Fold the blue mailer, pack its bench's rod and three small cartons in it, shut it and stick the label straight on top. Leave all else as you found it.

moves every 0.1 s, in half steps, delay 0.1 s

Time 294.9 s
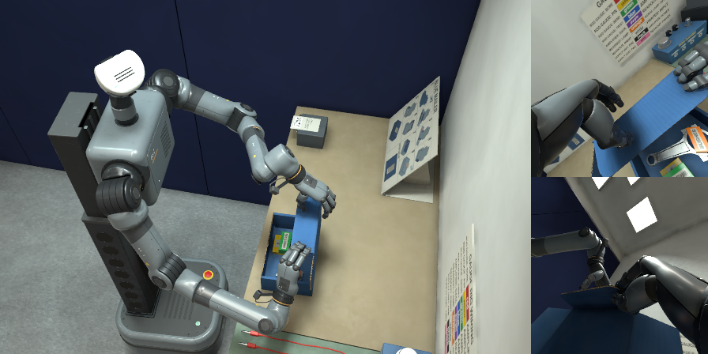C550 R516840464553496585490401502000t520540622i524556626m506555626r487554623e417847451 L530836495505600498405505531052t517488623i527420625m506419624r484419621e472819584

R498508478t500497500i500504500m500501499r500501499
R492508456500500502500t500497500i500501499m500501499r500501499 L502504500t500499500
R480510424t499490501i501510499m500508500r499508499 L502514498
R470512410t498485501i501514498m500516500r499512499 L502526498
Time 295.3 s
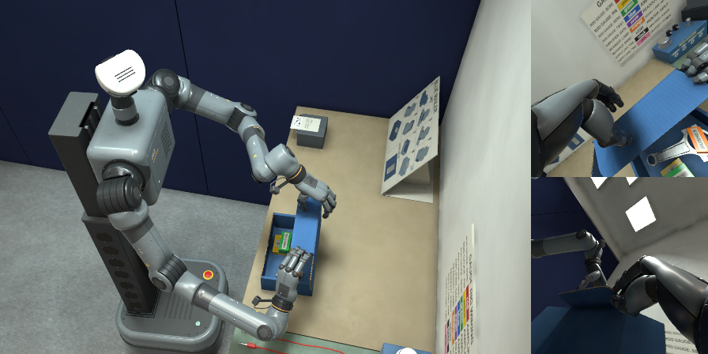C550 R515841458553497585491400502006t520537622i525560626m506558625r487557623e418847449 L530837495505600498405505531052t516488624i527420625m506419624r484419621e472819584

R478506438t497480501i501514498m500517499r499514499 L504534498
R494502478i501512499r499514499 L508536498
Rt499492500m500505499r499509499 L512534498
Ri500503501m500502500r499506499 L514532500t502497500
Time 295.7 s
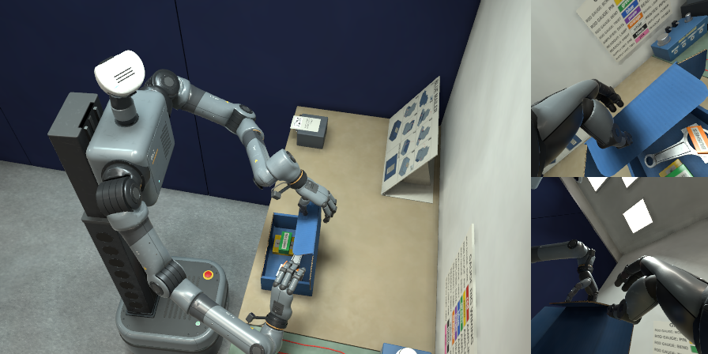C550 R511842447553497585491400501042t517518624i526575624m506575624r485573622e418844444 L531842495505600498405505531052t515488624i527420625m506419624r484419621e471821584

L510522498
Rr500501500
hold
R500500500
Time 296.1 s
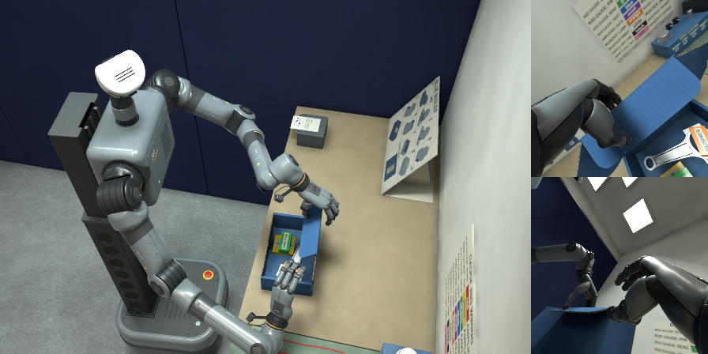C550 R512843447553497585491400502044t517516623i526577625m506577625r485577621e418844444 L533845495505600498405505531051t516487624i527420625m506419624r484419621e470821583

R502500498500500504500t500498500i500502499m500503500r500502500 Lt501499500i500503500m500503500r500503500
R506502486496496526500t500492500i501508499m500508500r499508500 L502506498t501500500i499508500m500508500r501508500
R512502472492492550500t500487500i501513500m500513500r499513500e466494462 L502508498i499512500m500512500r501512500
R514500466492492562500t500488500i501512500m500512500r499512500e464486450 L502510498i499512500m500512500r501512500
R516500464492492564500e470480450 L502510498i499513500m500512500r501512500
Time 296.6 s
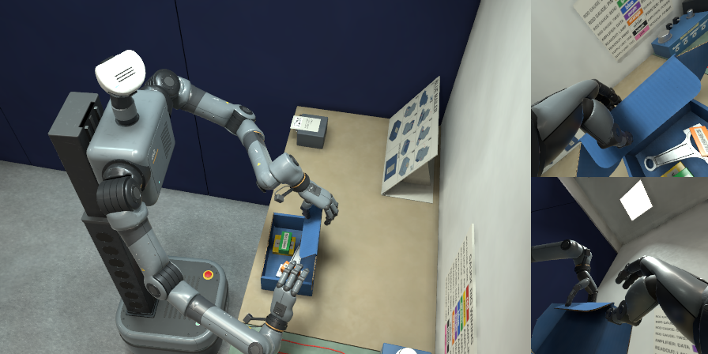C550 R513843445550509586510401505058t517510624i527584625m506584625r484584621e415844440 L533846495505600498405505531045t517488624i526426625m506426625r485426621e470821583

R518500466490492564500e482472448 L502510500i499512500m500512500r501512500
R518502468490492564500e490464446 L502510500t500496500i500501499m500499500r500505500
R518500466490494562500 L502510500t500491499m500496499
R518500466490494562500 L502510500t500490499
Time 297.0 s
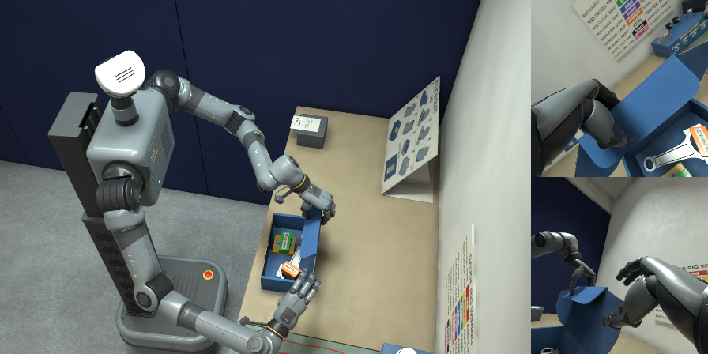C550 R516844437533536587554417514072t517502623i528591625m506591625r483591621e411838428 L533847495505600498405505531034t517489624i525438625m506439625r486439621e470822583

R520502468492500562500 L502510500t500493500i500500499
R522504470492510562500 L502510500t501497500i500503499
R522506474492522558500 L502510500t501499500
R522506478492532554500 L500510500
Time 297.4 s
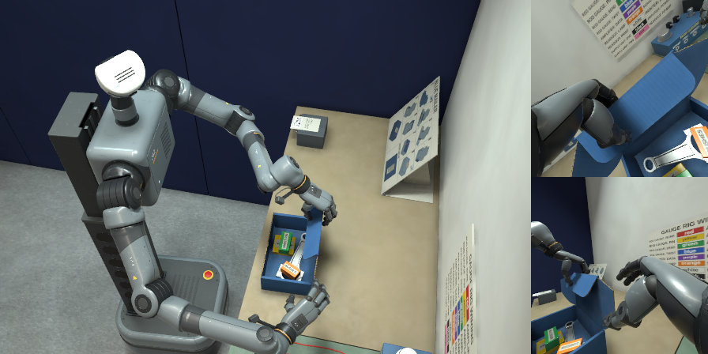C550 R519846430512552585586451518073t517502623i528591625m506591625r483591621e413828419 L534848495505600498405505531032t516483623i525435624m506433624r486438621e470822583

R520506482490538550500 L500510500
R520504484490542548500 L502510500i500501500
R522506486492546544500e474448462 L502512500t500498500
R526510488492550540500e482448468 L502512500
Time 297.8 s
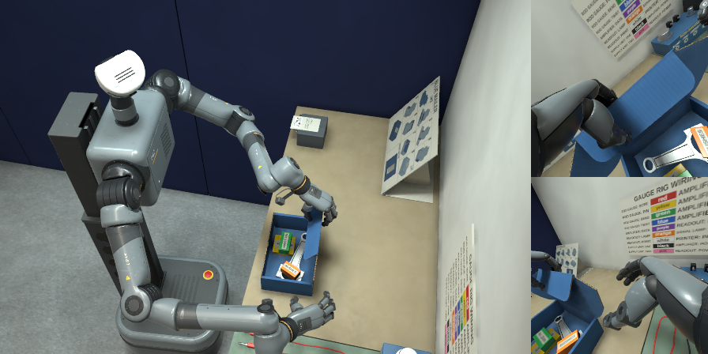C550 R523847426511562578599489495073t517502623i528591625m506591625r483591621e408820412 L534849495505600498405505531032t517484623i525436624m506433624r486438621e470822583

R528512492494556528500 L502510500t500495500i500504500m500503500r500503500
R528512498498562514500 L502510500
R526512506500560498500e476524508 Lt500495500m500503500
R524510514500554488500e480570534 Lt500495500i500504500m500503500r500503500
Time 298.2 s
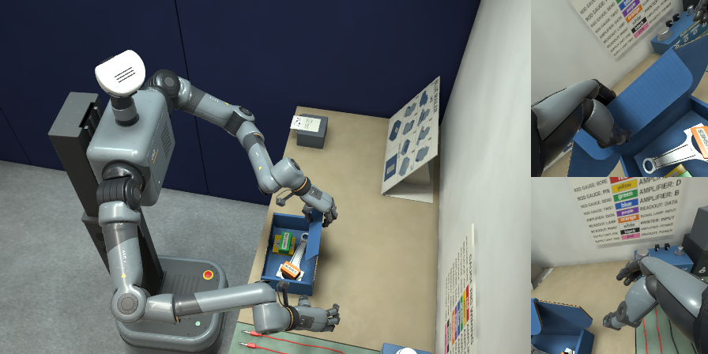C550 R529850423527569567589509455073t517502623i528591625m506591625r483591621e404812407 L534850495505600498405505531029t517482623i525437624m506435624r486440621e470822583

R524514518502552484500 Lt500494499i500505499m500503500
R526516516502556482500 Lt500492499i500506499m500504500r500503500
R522514512502548486500 Lt501491499i499507498m500504500
R510510506500526492500 Lt501490499i499508498r500502500
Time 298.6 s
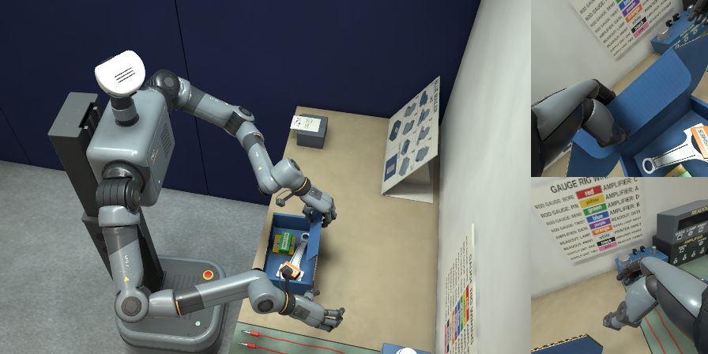C550 R536852426557564551565502424073t517502623i528591625m506591625r483591621e402830418 L534850495505600498405505531025t516480623i525439624m506439624r487443621e469823583

Lt501489499i499509498m500503500r500503500
Lt501488498i499509498m500503499
Lt501487497i499510497m500504499r500503500
Lt501487497i499511497m500504499r500503500
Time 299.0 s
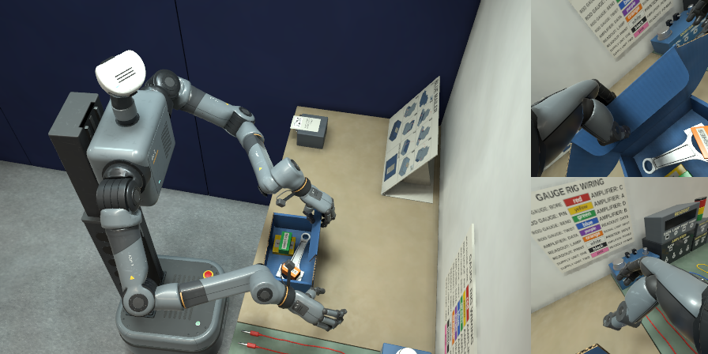C550 R537852426565562544556499417073t517502623i528591625m506591625r483591621e403837425 L534850495505600498405505531016t517475623i524442624m506443624r487446621e469823583

Lt501487497i499511497m500504499r500503500
L498500502t500488497m500504499r500503500
L496500502t500488497i499510496
Lt501487497i499511496m500504500r500503500
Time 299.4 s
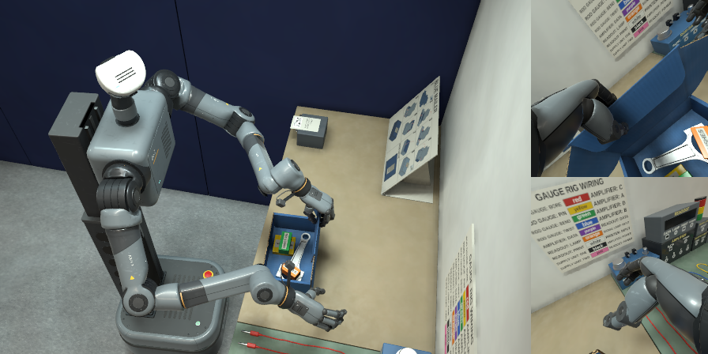C550 R538853426565562544556500417073t517502623i528591625m506591625r483591621e403837425 L534851495505600498405505531006t517469622i524447624m506447622r487449621e469823583

Lt501485496i499513495m500504499
Lt501483495i499514495m500505499r500503499
R500500504 Lt501484495i499511496r500502499
R498498520500500498500 Lt501487497i499509497r500504498
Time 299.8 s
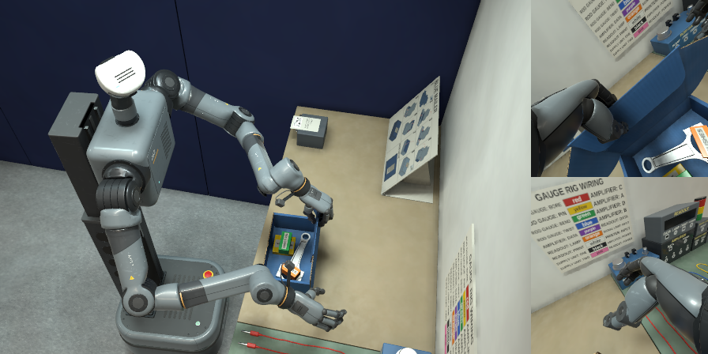C550 R537853426565562544556500417073t517502623i528591625m506591625r483591621e403837425 L534850495505600498405506531004t517469623i524448624m506449623r487451622e469823583

R494498540500500496500 Lt500490498i499507498m500503499r500502499
R486498544500502494500 Lt500492498i500506498m500502499
R476500538 Lt500494499i500504499m500501500r500501500
R464502526500504498500 Lt500496499i500503499
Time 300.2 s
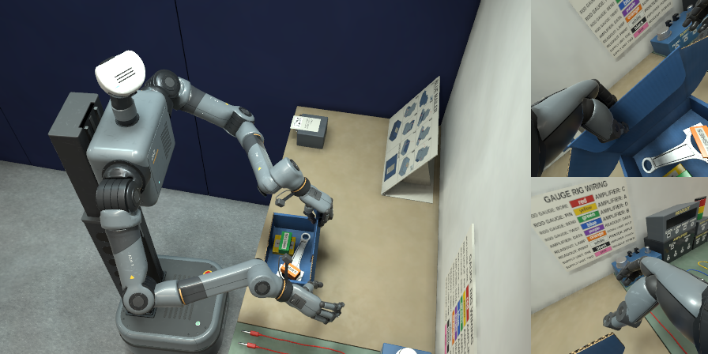C550 R536852432567560544556498417073t517502623i528591625m506591625r483591621e401841429 L534850495505600498405505531005t516470623i524448625m506449623r487452621e469823583

R456504516500510498500 Lt500497499
R454504514500514500500t500498500e460520530 Lt500498499i500502499m500499500
R454504518500518500500t499498500e462520534
R458504524500516500500t499497500 Lt499497500
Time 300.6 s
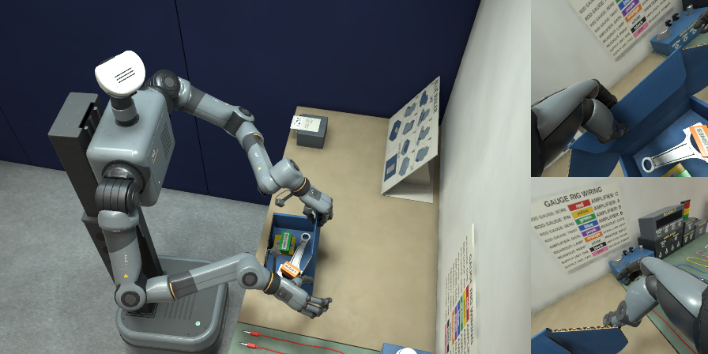C550 R527852436570559539550498413071t518504624i528591625m506591625r483591621e393845434 L533850495505600498405505531006t517472623i524448625m506450624r487452621e469823583

R462504530500514500500 Lt499495499i500503499
R472502536500508500500 Lt499492499i500505499m500501500r500501499
R482500540t499497499 Li500504499
R490500538 Lt499493499
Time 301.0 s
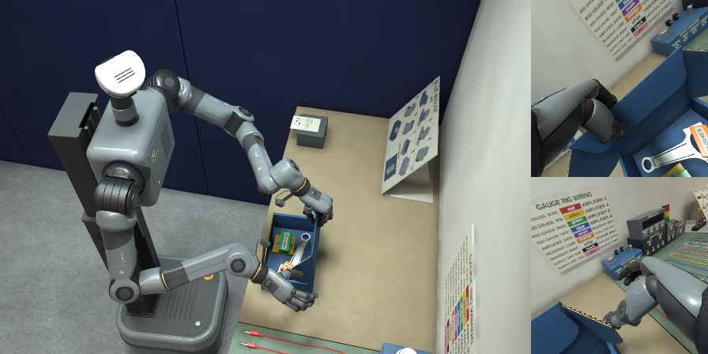C550 R519853442574559532541498409072t517503624i528591625m506591625r483591621e387849442 L533850495505600498405505531007t516472623i524449625m506449624r487453621e469823583

R496502534t499496499 Lt499495499i500502499
R500502522t499494499 Lt499496499m500499500r500499500
Lt500497499i500501499
Rt499494499 Lt500498499
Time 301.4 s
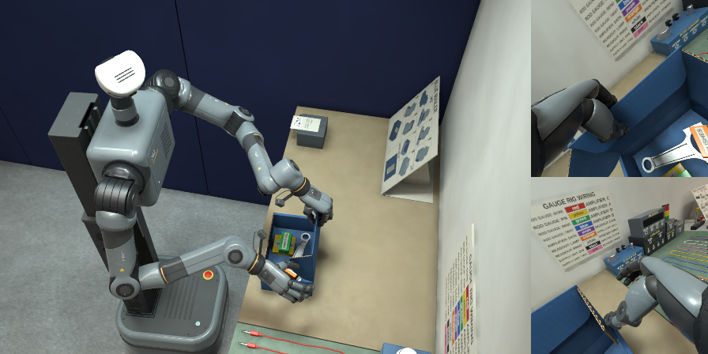C550 R518853448574559532541498409070t517505624i528591625m506591625r483591621e386850446 L534850495505600498405505531006t516472624i524448625m506449624r487452621e469823583

Rt499493499 Lm500499501
Lt500497499i500503499
Rt500494500 Lt500494499i500505499m500501500
Lt500493499
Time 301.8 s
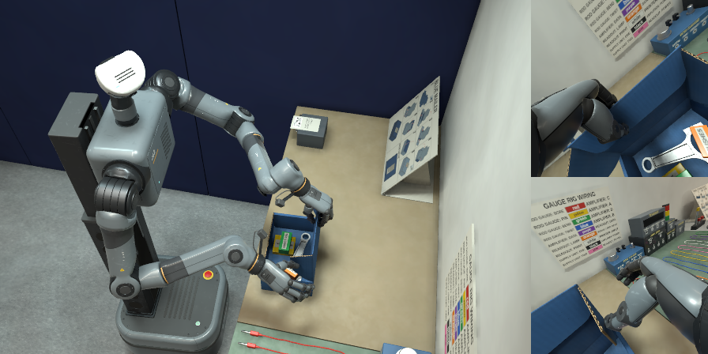C550 R518853448574559532541498409073t516502623i528591625m506591625r483591621e386850446 L534851495505600498405505531008t516472623i524448624m506448624r487452621e469823583

Lt500493499i500506498m500502499
R500500494 L500500502t500496499i500503499m500501500
R502500480t501496500e498494484 L500498502t500499500i500500499m500499501
R502498474t501497500e498492480 L498496502t500501500i500499500r500499500
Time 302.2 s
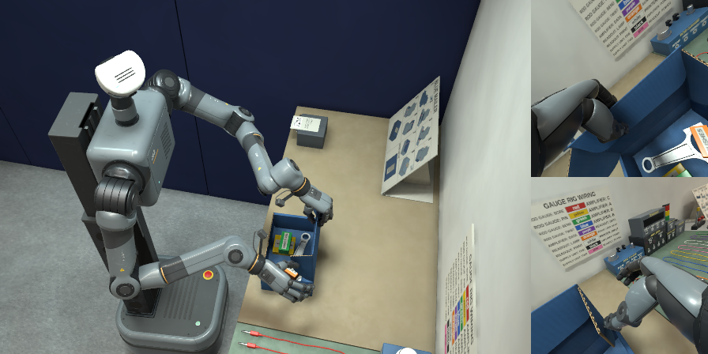C550 R518853447574559532541498409075t516500624i528591625m506591625r483591621e386850446 L534850495505600498405505531006t517471623i524448625m506449624r487452621e469823583

R502498482 L498494502t500502500i500498500m500497500r500498500
Rt501500500 L496490502t500502500i500499500m500497500r500498500e506492504
L494482502t500502499i500498499m500497499r500497500
Rt501501500 L492474502t499505499i501493498m500493498r499493500
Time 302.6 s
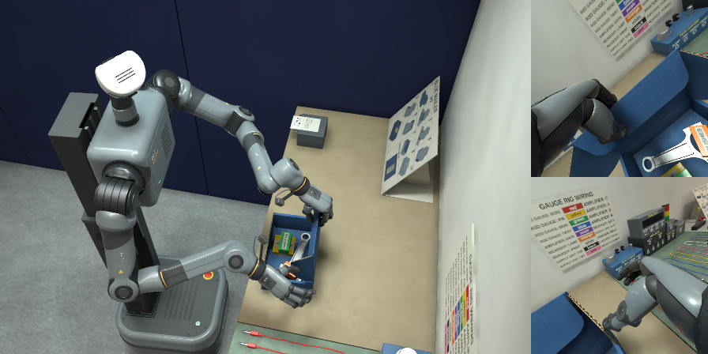C550 R518853444574559532541498409076t516499624i528591625m506591625r483591621e386849443 L533849495505600498405505531014t517476624i524444626m506446625r487449621e470822584

L488470502t500510499i502483499m500477501r498479499
Rt501501499 L488460504t500516499i502476498m500473498r497470498
L492444510t500521499i503473498m500476500r498474499
L496428520500498500500t500520499i502480499m500484499r498480500
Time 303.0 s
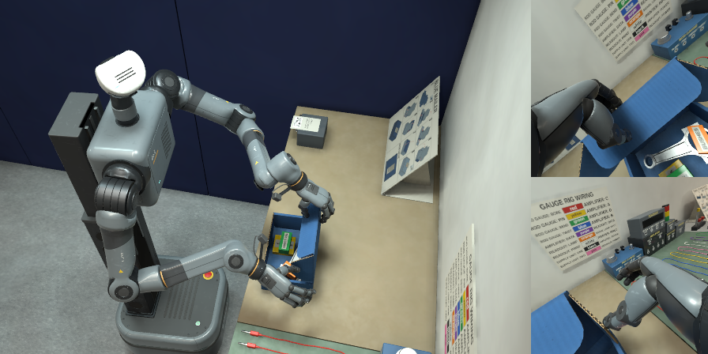C550 R518853444574559532541498409074t517501624i528591625m506591625r483591621e386849443 L531843495505600498405506531042t517486623i526428624m506427625r485430621e471821585

L500420534496494500500t500512500i501488501m500489501r499488501
Rt500499500 L504428550488488500500t500502501i500496502
L510460568476478498500t500496501
L514492580470472496500t500494501e466534566
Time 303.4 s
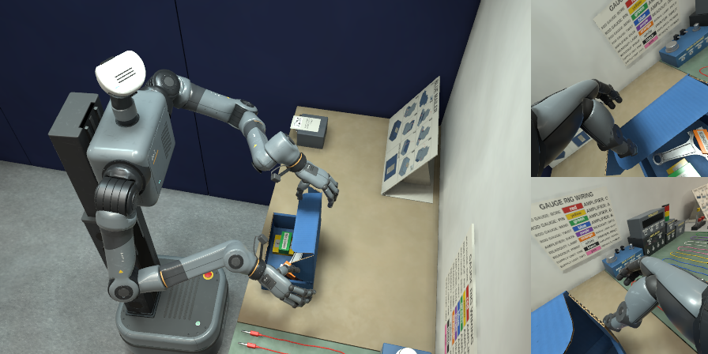C550 R518853444574559532541498409073t517502623i528591625m506591625r483591621e386849443 L531827502506600494404507526080t517505623i528408624m506409625r484409621e472818588

Rt500499501 L516506584468470496500t500495500
L516506584468468496500
L516506582468468496500
L516506580468470496500
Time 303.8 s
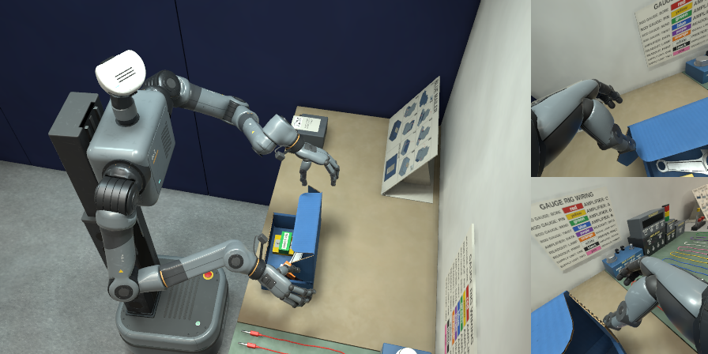C550 R518853444574559532541498409073t517502624i528591625m506591625r483591621e386849443 L535826519513595473401514502073t517498624i528409625m506408625r483409621e463826602

L516508578468470496500
L516514570468468496500
L518524552468468496500e448534514
L520532536468470496500
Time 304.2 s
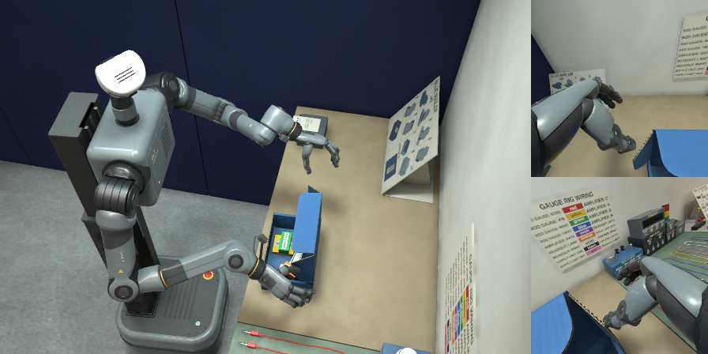C550 R518853444574559532541498409073t517503624i528591625m506591625r483591621e386849443 L538828535524586455404514475073t517498623i528409625m506408625r483409621e450835609

Rt500498499 L524540522468470496500
L524548514468468496500
L524556506468468496500
L520566498472472496500
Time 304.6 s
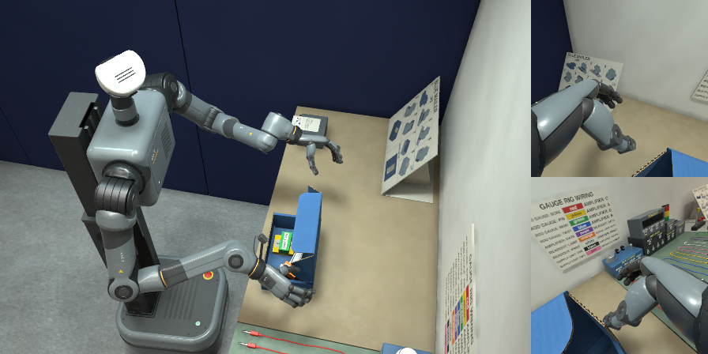C550 R518853444574559532541498409073t517502624i528591625m506591625r483591621e386849443 L544835540538573443413508451073t517498623i528409625m506408625r483409621e440843607

Rt499498500 L514582486478480498500e462528462
L506580478486488498500e470520472
L500546486
hold
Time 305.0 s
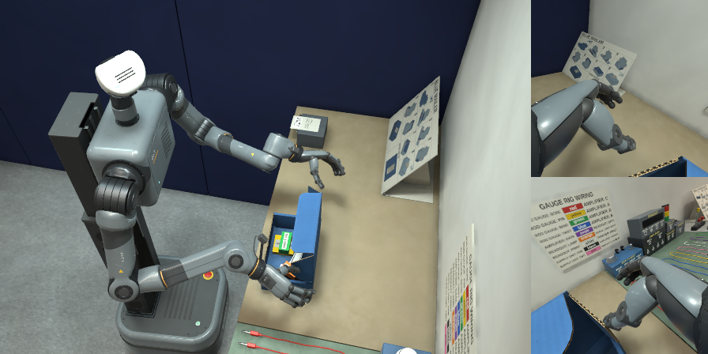C550 R518853444574559532541498409073t517502623i528591625m506591625r483591621e386849443 L547851537549562439422500438073t517498623i528409625m506408625r483409621e433849599

hold
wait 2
L500500500
Rt500499500 L502500500500498500500
hold
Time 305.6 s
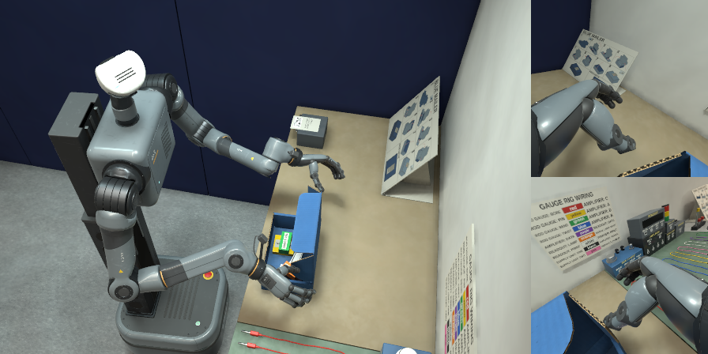C550 R518853444574559532541498409073t516502624i528591625m506591625r483591621e386849443 L547853537549562439422500437073t517498623i528409625m506408625r483409621e432849598

Rt501499500 L500498500
hold
hold
L482500502500496496500
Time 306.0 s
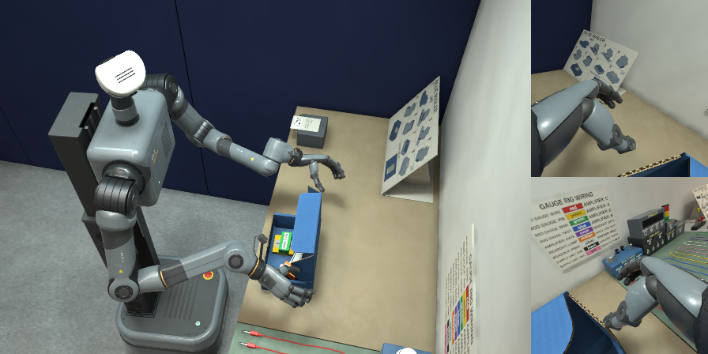C550 R518853444574559532541498409073t517502624i528591625m506591625r483591621e386849443 L547852537550562439423500436073t517498623i528409625m506408625r483409621e432849598

L464500502498490494500
L456502500498486494500
L458500496498488494500
Rt500499499 L462502488498490496500
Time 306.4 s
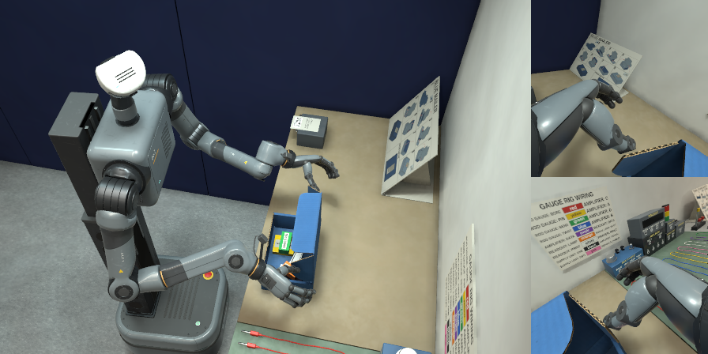C550 R518853444574559532541498409073t517502624i528591625m506591625r483591621e386849443 L541852537556559442427502432073t517498623i528409625m506408625r483409621e426852596

R500500504 L466504480e478506488
R500500522500492498500 L468504466500502500500e488504492
R504500538498480498500 L472500458502512500500e496500498
R512496532498464498500 L490496464502530500500e512492528
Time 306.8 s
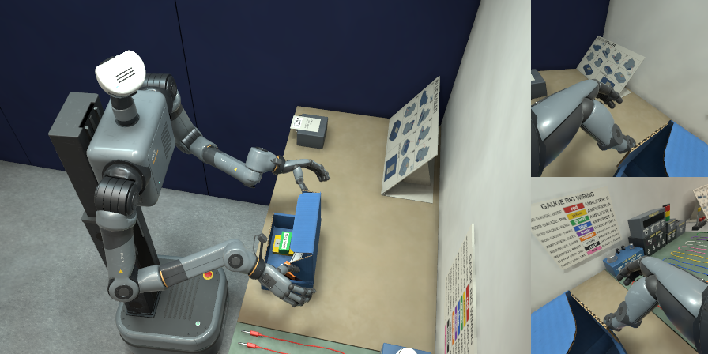C550 R518853446574559534543498410072t517503623i528591625m506591625r483591621e385849443 L534853533559558444430503429072t517497624i528409625m506408625r483409621e420853594

R520494518498450500500t501497500 L508494474502550500500t500503500e534478562
R524492512498444500500 L518494482502560500500t501504500e552466582
R524492512498442500500t501496500 L518494482504560500500t501505500e564452588
R522492512498442500500t502496500 L514494480504560500500e574434586
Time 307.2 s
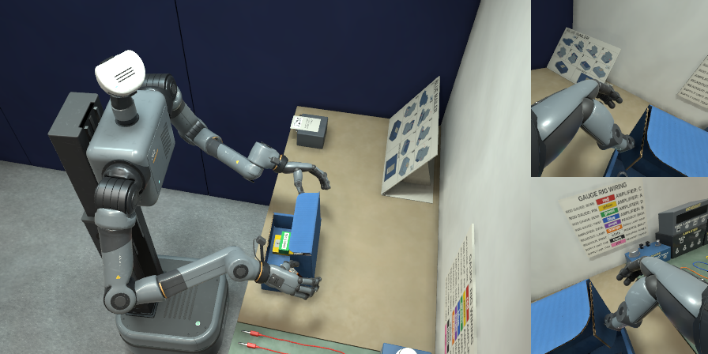C550 R521852452559559555570496429072t516503623i528591625m506591625r483591621e388839427 L533852526539559429411504455071t516496624i528409625m506408625r483409621e426849604

R518490512498446500500 L512494482502556500500t501504500e578422578
R512492506498462500500t502497501 L508496490502540500500
R506494500498480500500 L506498496500524500500t502503500
R502496504500486502500 L500498496500516500500t502502500
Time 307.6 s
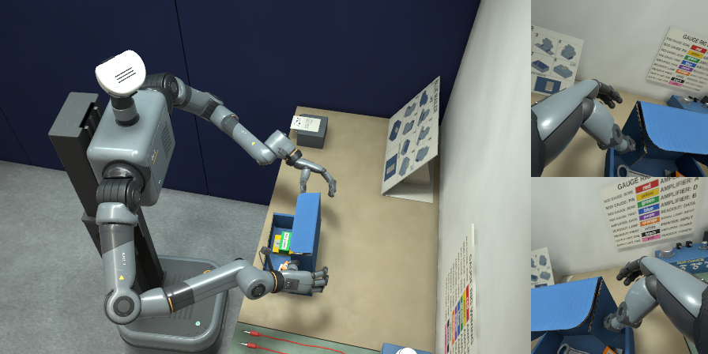C550 R524852455535560572591495460075t517500623i528591625m506591625r483591621e398815407 L535852522510561421400505491074t516499624i528409625m506408625r483409621e441835620

R500496504500486502500t502500500 L498496496500512500500t502501500
R502498506500486500500t502501500 L500496494500512500500t502500500
R504498506498488500500 L502500494502514500500
R506500504498488500500t501502500 L502500494502514500500t501499500
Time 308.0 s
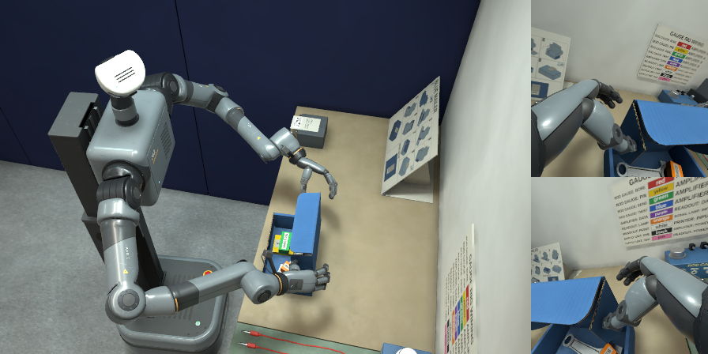C550 R524851456527560575595495470075t517500624i528591625m506591625r483591621e404803403 L535851521501561420400505502075t517500624i528409625m506408625r483409621e446829623

R504500504500486500500 L502500496500512500500
R506498500498488502500e536444498 L502500494500514500500t500499500
R506496502498482502500t501502500 L502500490502522500500
R504500510498474502500 L500498486502528500500t500499500e558410512
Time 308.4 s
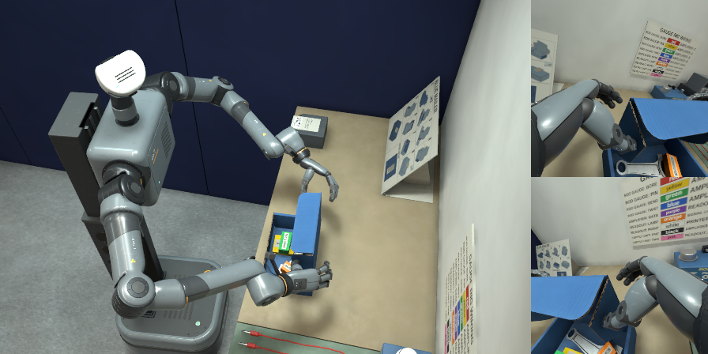C550 R525851456520562576598495479074t517501624i528591625m506591625r483591621e412790402 L535851520493561421401505513074t517499624i528409625m506408625r483409621e451822625

R502500510500470500500t501502500 L504498488502528500500e560404504
R504498508500474500500 L504498494502524500500e544426496
R502498506500486500500t500501500 L502498498
Lt501498500
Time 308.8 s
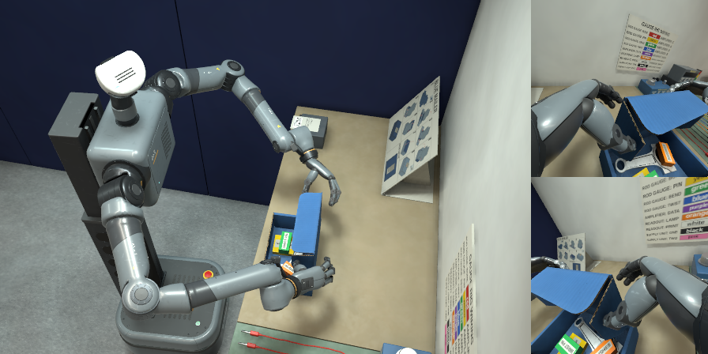C550 R525851458504562578600495499072t517503624i528591625m506591625r483591621e414801405 L535851518477562425406505532074t517499624i528409625m506408625r483409621e462805626

hold
hold
Rt501499500
Rt501502500i500498500m500498500r500498500 L500500498500500500500t501497500i500501500m500502500r500501500
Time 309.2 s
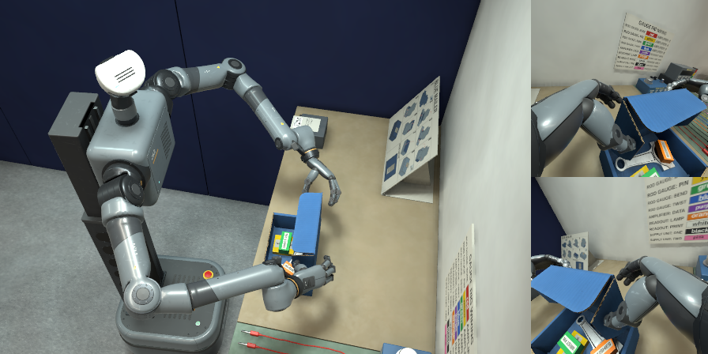C550 R525851459503562578600495500072t516503624i528591625m506591625r483591621e414801405 L535851518476562425406505534073t517498623i528409625m506408625r483409621e463804626

R498500500t500508500i499492500m500493500r501493500 L498500500t500492500i499506500m500507500r501507500
R494500502t500512500i499487500m500488500r501488500 L496500502500502500500t500487500i499511500m500512500r501512500
R492500502t500512500i499488500m500488500r501488500 L494500504t500487500i499511500m500512500r501512500
R494502500500500502500t501506500i500497500m500499500r501494500 L494500502t500499500i500501500m500501500r500505500
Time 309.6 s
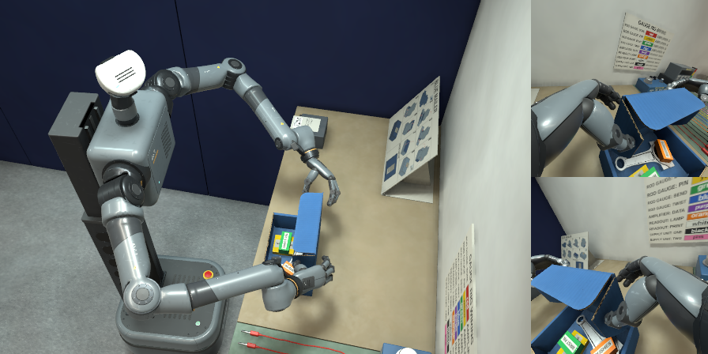C550 R525851459503562578600495500061t516508623i527584625m506585625r484585621e414801405 L534851518476562425406505535062t516493623i527414625m506414625r484415621e463804626

R494502500t501515498i499493499m500497499r500496500 L494500502500500502500t501491500i500504500m500502500r500504500
R494500500t502525495i499488498m500494498 L494502502500502502500t502480498i499510499m500505499
R494500500500498500500t502526495i499486498m500491498 L488502504500502496500t503469494i499517497m500510498
R494500502t502516497m500493499r500495500 L480504506498500488500t503476495i499514498r500502500
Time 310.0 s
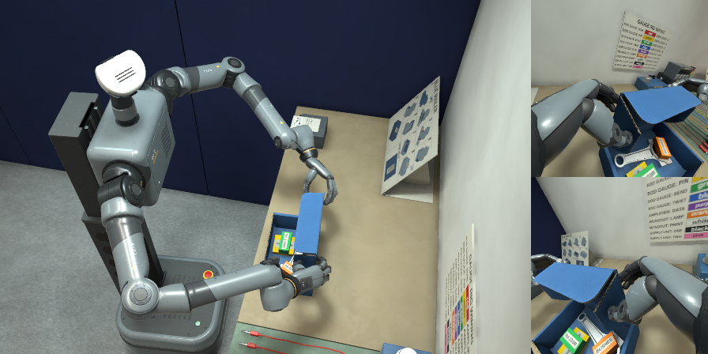C550 R523851459502562578600496500038t516522622i526574624m506578624r485577621e413801404 L533851518474562426407504536046t516483623i527420625m506420625r485422621e462803627

R494498504t501502501i500496500m500496501r501491500 L470508508496500476500t502486496i499512498m500508499r500504500
R492498504t501493503i500501501r501490500 L460510506494500468500t501499500i499507499r501510500
R484500504498500492500t500486503i501507502m500501501r500499500 L456516506492500464500t500504502i500505500m500504501r501510500
R474502506496500482500t501481502i501511501m500506500r499508500 L458520506492500462500t500506502i500503500r501508500
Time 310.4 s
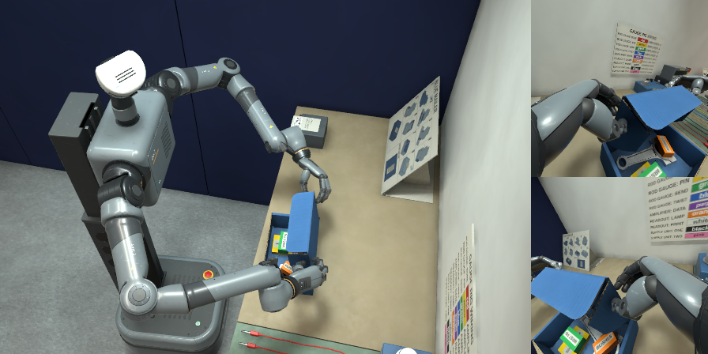C550 R522851458501562578600496502021t516532622i525566623m506571624r485569621e412800404 L528852520484564425409520536017t517463620i526429624m506431623r485427621e455809631

R472506506496500478500t502482501m500506501r499509500e464506494 L464522506492500466500t500506502i500501500
R482506504498500486500t503486500e480506498 Lt500505502i500502500r500503500
Rt503492500e494502500 Lt500504501
L502504498500500500500t501503501i500502500
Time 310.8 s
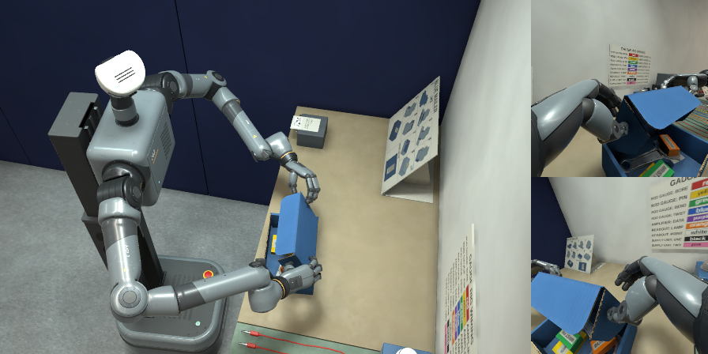C550 R517852459509564577599484502048t516512623i526576624m506577625r485577621e406801403 L522855521498562422415541534022t516470622i526430624m506432624r486435621e443822632

Rt502500501 L500504498t501503500i500501500
Rt502502501
Rt501504500
Rt501505500 L500500500t501501501m500499501
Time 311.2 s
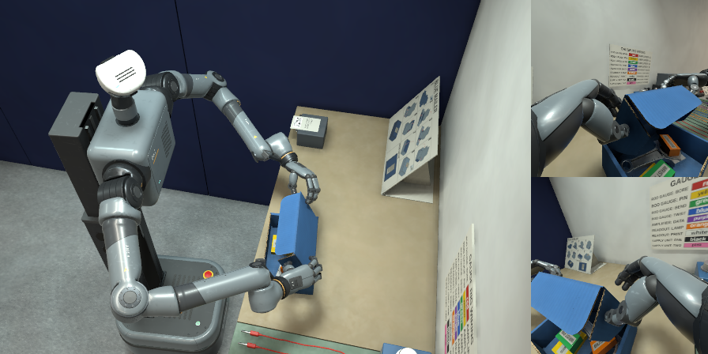C550 R518852459509563577599484502052t517509624i526577624m506577625r485577621e406801403 L522856521498562422415541534026t516473623i526430625m506432624r486436621e443822632

R492502500498500492500t501506500 L492504500498500492500i500501500
R480506502496500482500t501506500 L480512500496500482500
R468512506496500474500t500506500 L470520502494500472500
R464516508496500468500t500506500 L468526502494500466500
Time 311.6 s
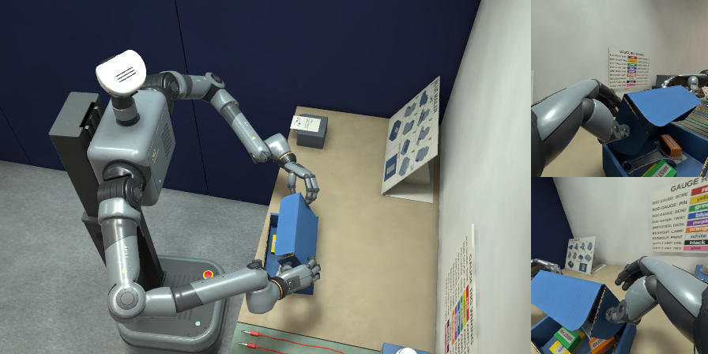C550 R516853459512564576597478503048t518513624i526577624m506577625r485577621e403803403 L521857521502561421418546534028t516474624i526428625m506431625r486436621e440825631

R464520508494500464500 L468534502494500462500i500502500
R466524506494500462500t501504499 L472538502492500462500
R470528506494500464500 L474540504492500464500
R472530506494500464500 L476542504494500464500
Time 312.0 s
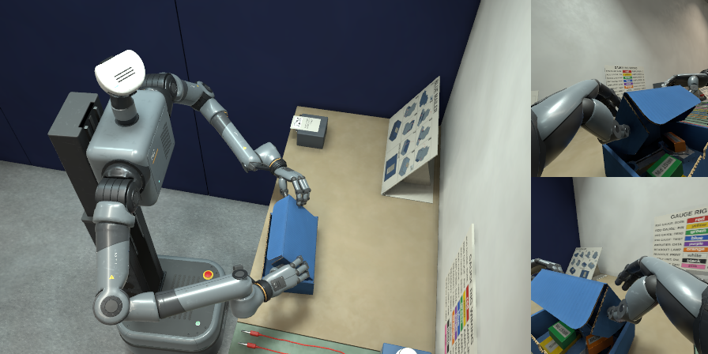C550 R509857461529562573588454505044t516517624i526577624m506577625r485577621e390817408 L515862522518555418434568531029t517475624i526427625m506431625r486436621e430833629

R472532506494500464500 L482534502496500472500
R474534504494500464500e462576578
R476536506494500464500e474566578
R478538506496500464500e486558580
